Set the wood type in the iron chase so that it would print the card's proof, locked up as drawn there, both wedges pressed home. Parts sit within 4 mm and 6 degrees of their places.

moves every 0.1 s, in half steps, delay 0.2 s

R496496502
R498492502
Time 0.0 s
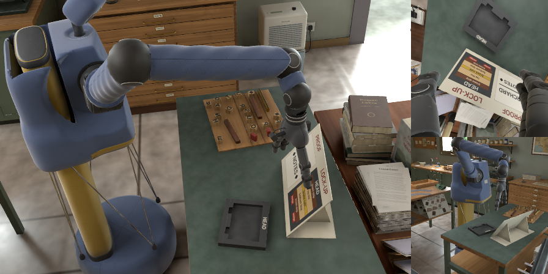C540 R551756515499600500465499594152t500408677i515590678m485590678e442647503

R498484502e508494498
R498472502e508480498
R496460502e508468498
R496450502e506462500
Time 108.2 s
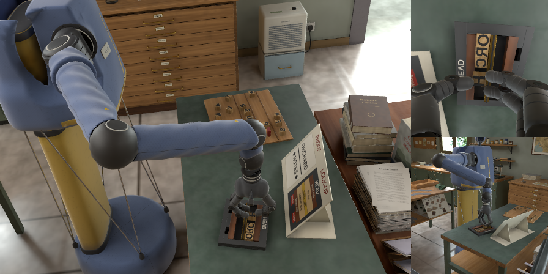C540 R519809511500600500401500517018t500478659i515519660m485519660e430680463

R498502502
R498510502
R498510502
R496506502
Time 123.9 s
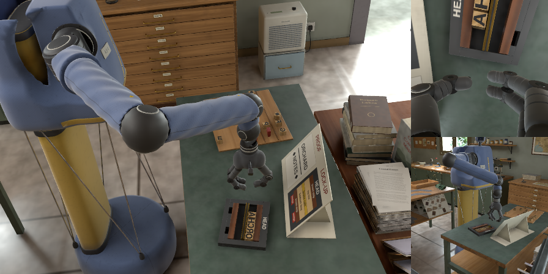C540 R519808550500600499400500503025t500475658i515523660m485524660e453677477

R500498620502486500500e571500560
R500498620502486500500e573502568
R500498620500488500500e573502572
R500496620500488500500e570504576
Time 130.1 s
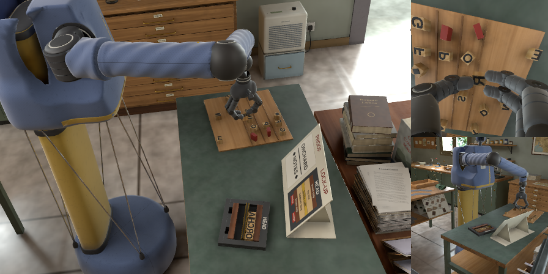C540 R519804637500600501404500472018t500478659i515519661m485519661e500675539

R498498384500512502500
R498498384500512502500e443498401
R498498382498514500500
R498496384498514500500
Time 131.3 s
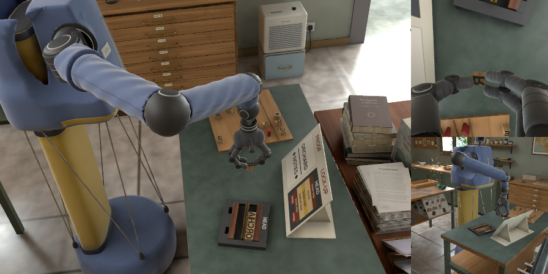C540 R520804558500600501400500502018t500478659i515518661m485519661e459675482

R498498384498514500500e428512448
R498498388498514500500e432510455
R497506400498512500500e446512465
R498516420498510500500e459514474
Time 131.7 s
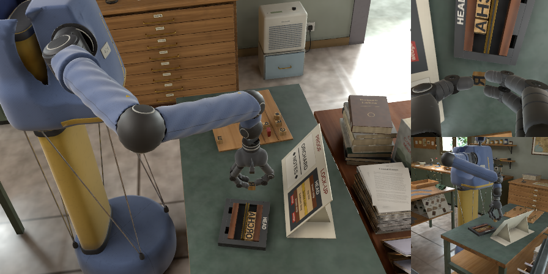C540 R520804533500600501401500513018t500478659i515518661m485519661e443677471

R499520446e477514485
R499518470498504500500e488512491
R498510490
hold
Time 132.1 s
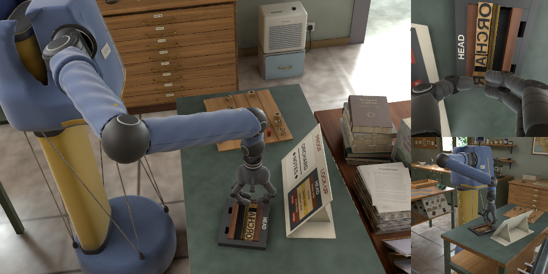C540 R521808522500600501401500516018t500478659i515518661m485519661e437679467

hold
hold
hold
hold
R498496504
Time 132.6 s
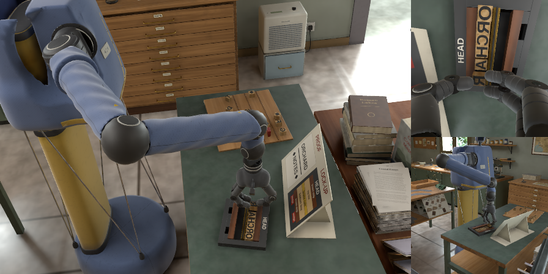C540 R521809522500600500401500517018t500478659i515518661m485519661e437680467

hold
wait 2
R500496506
R500498508
R500502506
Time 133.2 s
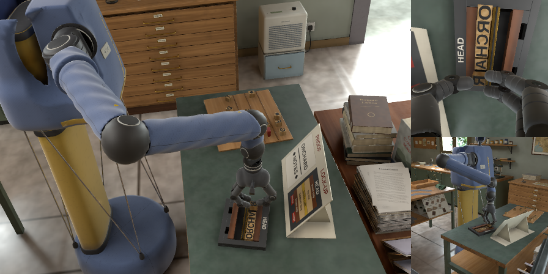C540 R521809523500600500401500517018t500478659i515518661m485519661e438679467

R498506502
R496508502
R496506502
R494504502
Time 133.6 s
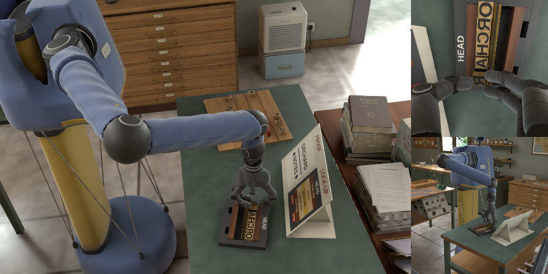C540 R521810523500600500401500517018t500478659i515518661m485519661e438680468

R490500502
R490500500
R496502500
R498506500
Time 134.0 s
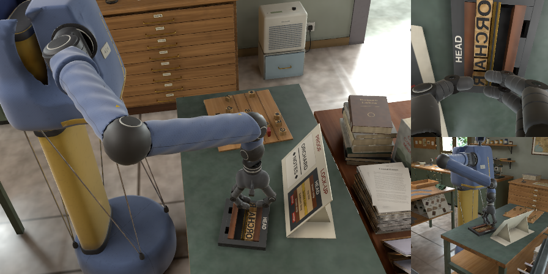C540 R520812523500600500401500517018t500478659i515518661m485519661e437681467

R500508498
R500508496
R500506496
R498502496
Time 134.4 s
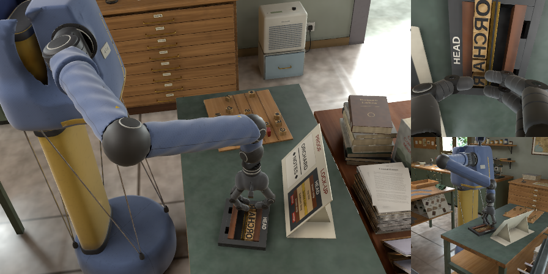C540 R520814522500600500401500517018t500478659i515518661m485519661e438682467

R496500496
R498500498
R498500500
hold
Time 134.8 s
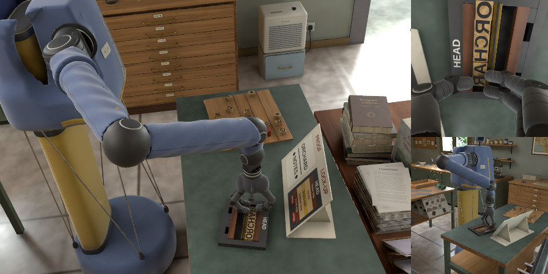C540 R520815521500600500401500517018t500478659i515518661m485519661e437682467

R498500502
hold
hold
Rt500502499i500498499m500499500
Rt500501500i500499500m500500501
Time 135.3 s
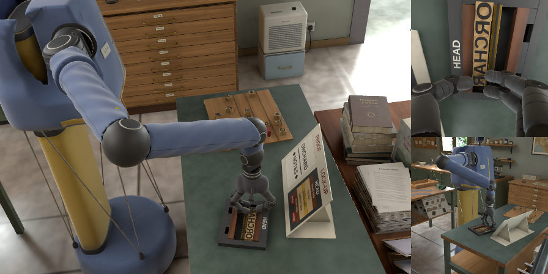C540 R520815521500600500401500517018t500478659i515518661m485519660e438682467

Rt500498500i500502500m500502500
Rt500497500i500503500m500503500
Rt500495500i500505500m500505500
Rt500497500
Rt500499500i500504501m500504501
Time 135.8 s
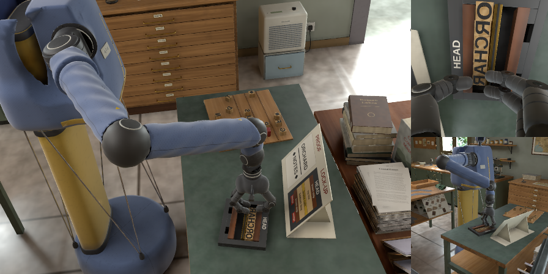C540 R520815521500600500401500517022t500475659i515520660m485520660e438682467

Ri500503501m500503501
R498494504i500503501m500503501
R498484504
R497472514
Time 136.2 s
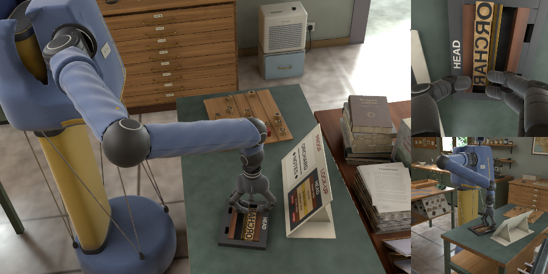C540 R520815521500600500401500517027t500474659i515523660m485523660e438682467

R494462532500502500500i500500499m500500499
R493468558500504500500t500501499m500499499e521486513
R492482586500508500500i500499499e537488522
R489492606500510500500e551496531
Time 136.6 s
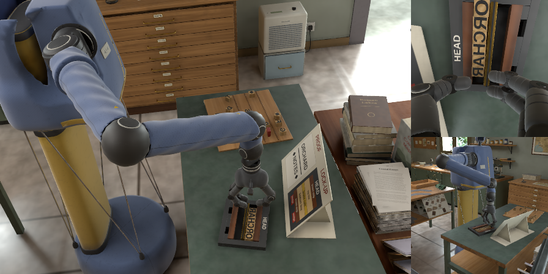C540 R519809527500600500402500518027t500474659i515524660m485524660e439680468

R488496618500510500500e560500537
R488496620500508500500e566500543
R486498623502510500500e570502551
R486498623502510500500
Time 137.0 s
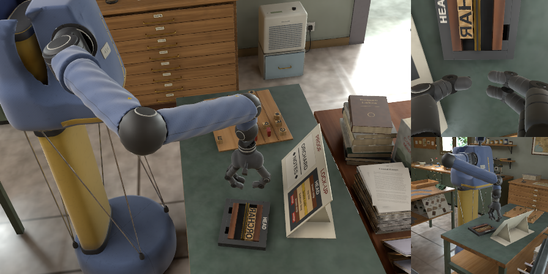C540 R516808554500600500403500526027t500475659i515524660m485524660e451678476

R486496621502510500500
R488496624500510500500
R486498623500510502500e577504572
R486496625502510500500e572504576
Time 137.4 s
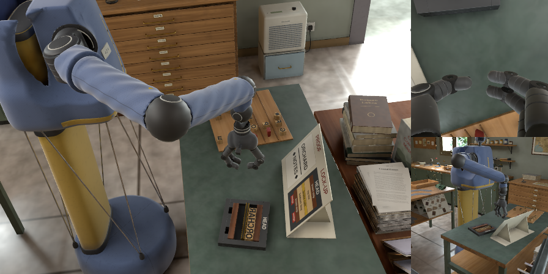C540 R514809579500600500406500534026t500475659i515524660m485524660e467679489

R486498621502510500500e568504577
R486498621502510500500e568512585
R488496622500510500500e566510587
R488498624500510500500e564512591
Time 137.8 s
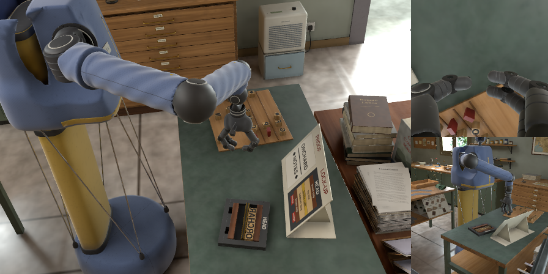C540 R511808605500600500409500541026t500475659i515524660m485524660e483679507

R488498622502510500500e557510595
R488496624502510500500
R486496621500510500500
R486498623500510500500
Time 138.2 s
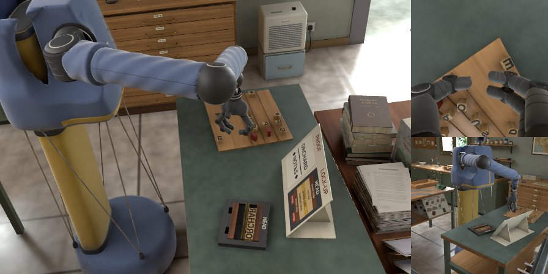C540 R508809628500600500412500547026t500475659i515524660m485524660e496681529

R486498621502510500500e539514602
R486498621502510498500e535508608
R488496618500508498500e531504610
R487500607500508500500e525478607
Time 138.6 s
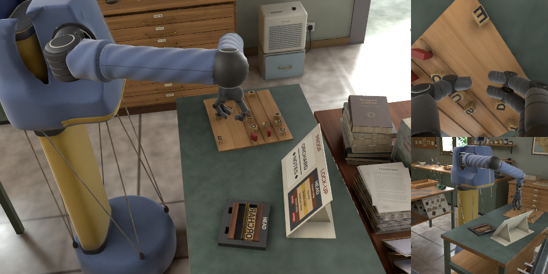C540 R506808653500600500415500553026t500475659i515524660m485524660e505683553

R490502588502508500500e514476589
R493504558
R495512530
R499506512
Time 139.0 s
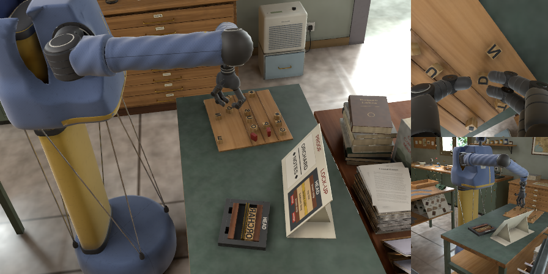C540 R503810672500600500418500558026t500475659i515524660m485524660e509680573

R498506504500500500500
hold
hold
hold
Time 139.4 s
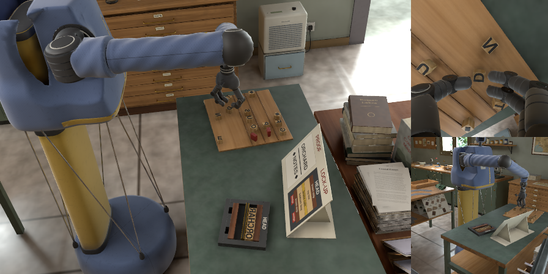C540 R503811673500600500418500558026t500475659i515524660m485524660e509681575

hold
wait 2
R498506502
R498514500
R498518500
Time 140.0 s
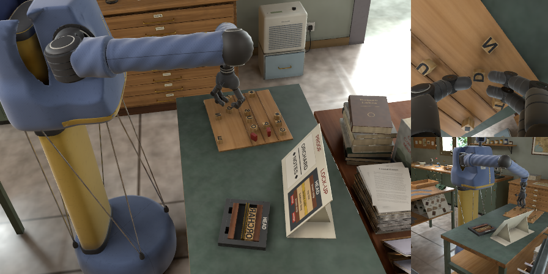C540 R503811673500600500418500558026t500475659i515524660m485524660e509682575

R498516502
R498512502500500498500
R498506502
hold
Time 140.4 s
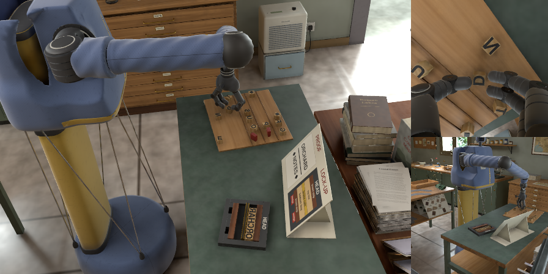C540 R503815673500600500418500558026t500475659i515524660m485524660e509685575

hold
Rt500504500i500496500m500496500
Ri500495500m500495500
Rt500504500
Rt500503500i500495500m500495500
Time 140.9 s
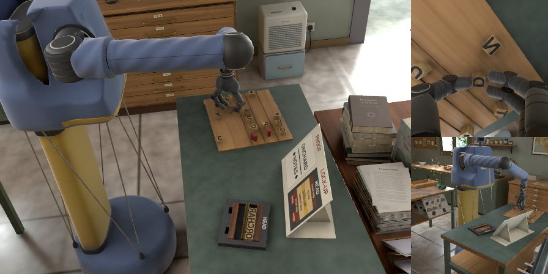C540 R503816673500600500418500558021t500477659i515521660m485521660e509685575

Rt500499500i500499500m500499500
Rt500501499i500498499m500499499
R500498502t500502498m500499499
R500488502t500503498i500497499m500498499
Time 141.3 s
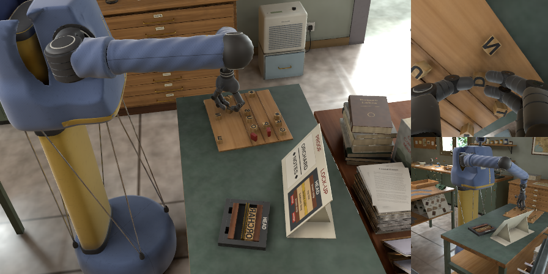C540 R503816673500600500418500558019t500478659i515519660m485519660e509685575

R498476502t500503499
R498456498500504500500
R498444490500508500500
R502452466500518500500e490468457
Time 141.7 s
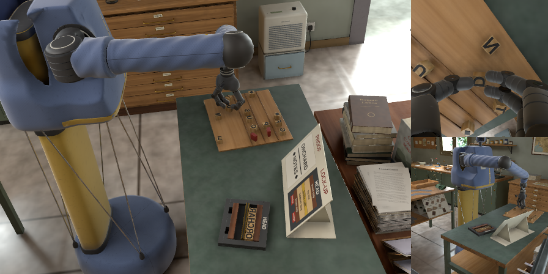C540 R504811673500600500419500558018t500478658i515519660m485519660e509682574

R503468442500530500500
R508484414500546502500
R511492394500558502500
R512500382500562502500e468510382
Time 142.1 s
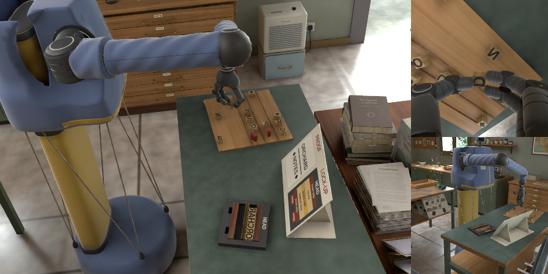C540 R505804658500600501438500578018t500478659i515519660m485519660e506677560

R512500382498562500500e463506388
R510498382498564500500e456508384
R510498380498566500500e450512385
R512496378500566500500e442510383
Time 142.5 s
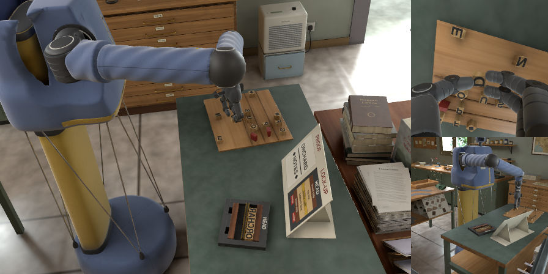C540 R508804636500600501474500597018t500478659i515519660m485519660e498679535

R512498380500564500500e439508393
R512500380498564502500e437510399
R512498382498564502500e433510403
R512496382498564500500e427510402
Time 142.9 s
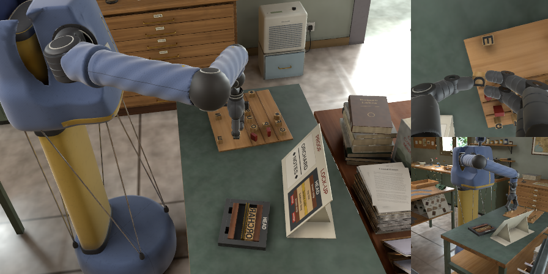C540 R511804609500600500522500597018t500478659i515519660m485519660e486680511

R512496380498564500500e424508408
R512498380498564500500e426508418
R512498382498564500500e426508424
R512498382498564500500e424508426
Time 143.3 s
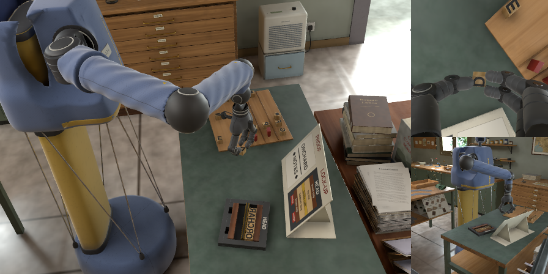C540 R515804583500600500565500576018t500478659i515519660m485519660e470682492

R512496380498564500500e423510432
R512496380498564498500e425510440
R510500382498564500500i500496498e429516446
R512498382500564500500e430512453
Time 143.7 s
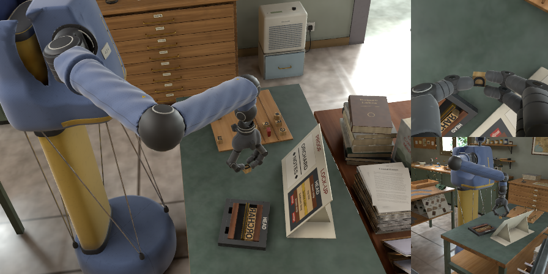C540 R518804555500600500595500532018t500478659i515519660m485519660e454684478

R512500386498562500500e436510457
R509510404498550498500e451514470
R508518428498538500500e471512481
R504520458498524500500
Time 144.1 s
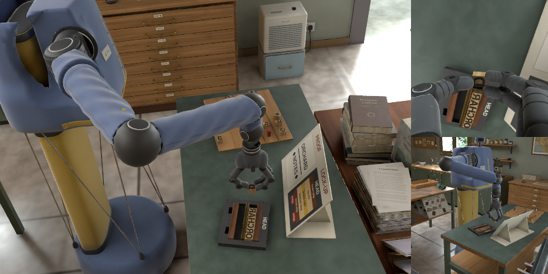C540 R521805534500600501600500495018t500478659i515519660m485519660e441686469

R501516480498512498500
R498508496498504498500
hold
hold
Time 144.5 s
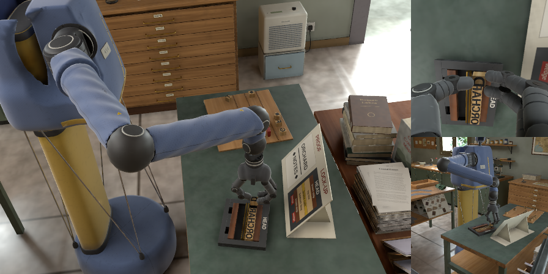C540 R522809528500600500599500483018t500478659i515519660m485519660e439687468

hold
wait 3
R500496504
hold
hold
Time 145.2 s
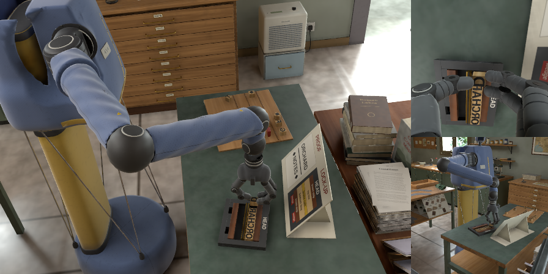C540 R522809528500600500599500483018t500478659i515519660m485519660e439687468

hold
R496502502
R496508500
R496510500
R496506500
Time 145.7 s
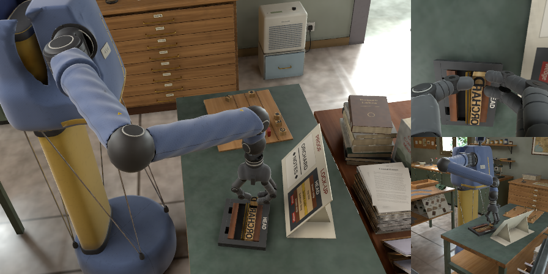C540 R522810528500600500599500483018t500478659i515519660m485519660e439688468

R492502498
R490498496
R492498496
R494498498
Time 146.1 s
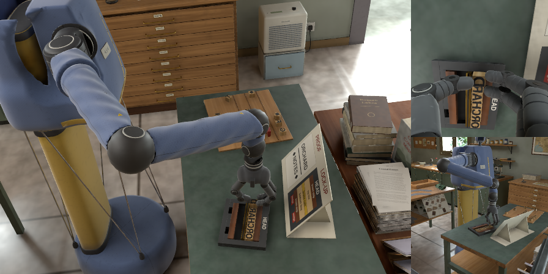C540 R521812527500600500599500483018t500478659i515519660m485519660e438689467

R496500500
R498504502
R500508502
R500510502
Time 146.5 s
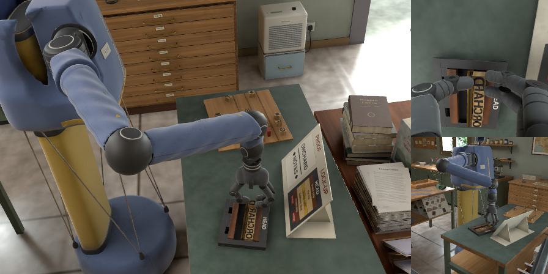C540 R520812526500600500599500483018t500478659i515519660m485519660e438689467

R500510502
R500508502
R500504502
hold
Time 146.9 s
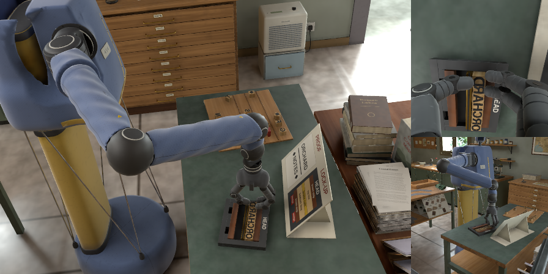C540 R521815526500600500599500483018t500478659i515519660m485519660e439690467

hold
Rt500502499i500498499m500499500
Rt500500501i500499500m500499500
Rt500498500i500502500m500502500
Rt500497500i500503500m500503500
Rt500497500i500504500m500504500
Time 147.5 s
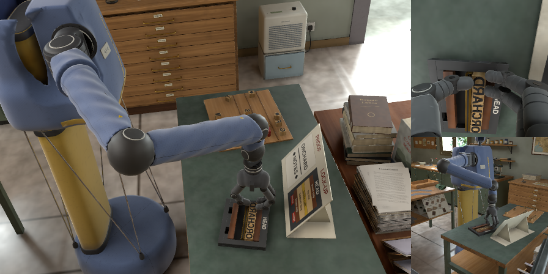C540 R521815526500600500599500483019t500478658i515519660m485519660e439690468

hold
Rt500497501
hold
R496492502t500497502
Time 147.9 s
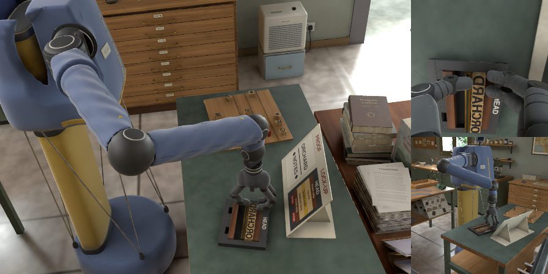C540 R521815526500600500599500483024t500476658i515523660m485523660e439690467

R498482504
R501472514500496500500t500500501
R507464528500492500500t500501500
R513468553500486500500e535486522
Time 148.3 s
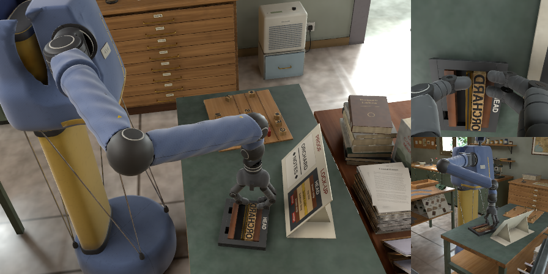C540 R521812528500600500599500485027t500474659i515523660m485523660e439689467

R520480577500478500500t500501499e553488531
R527492599498470500500e574494548
R529498610498466500500e579500554
R530498614500464500500e579498558
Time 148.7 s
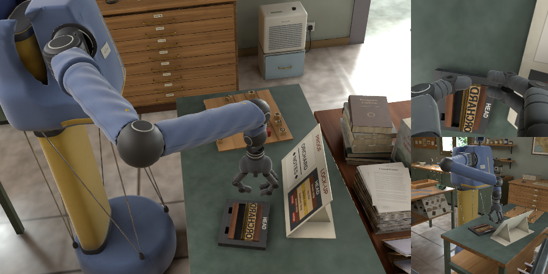C540 R525809542500600500600500500025t500475659i515523660m485523660e449687474

R528494616502464500500
R528496616500466500500
R528496616500466500500e577500572
R530496616500464500500e574498576
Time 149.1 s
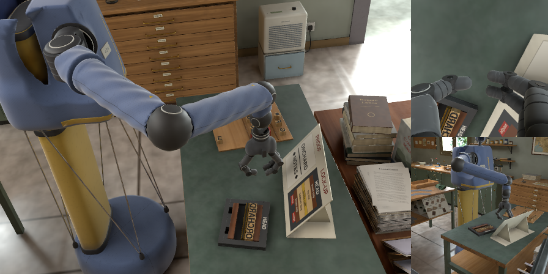C540 R531809566500600499597500526025t500475658i515523660m485523660e467686488

R530496614500464500500e570498578
R530496616502466498500e566500581
R532496616502466498500
R530498618500464500500e567482601
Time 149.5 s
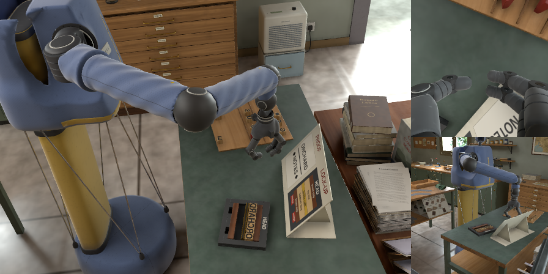C540 R539808593500600500585500552025t500475658i515523660m485523660e482685506

R530498618500464500500e565468609
R530494616500466498500e555476603
R530494614502466498500e547496596
R528498614500464500500e545506600
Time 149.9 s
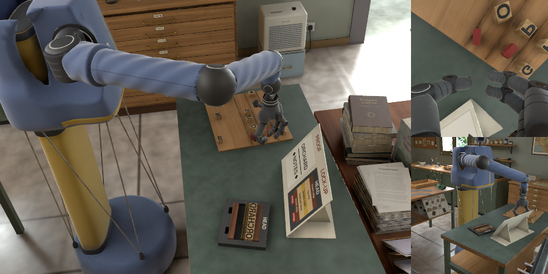C540 R545809618500600500569501573025t500475658i515523660m485523660e496680528

R530496616500464500500e541500604
R530496614500466498500e537502608
R528496614500466498500e531502606
R525498601502470498500e523500593
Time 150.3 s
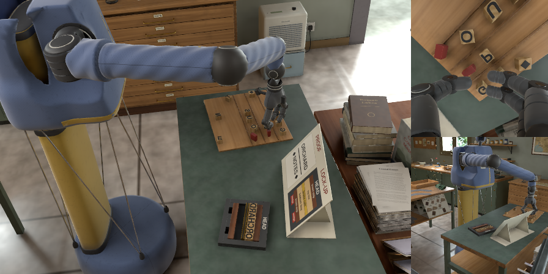C540 R552809642499600500548501588025t500475658i515523660m485523660e504679551

R520504579502476498500
R513504553500484498500
R505510528500492498500
R501508514
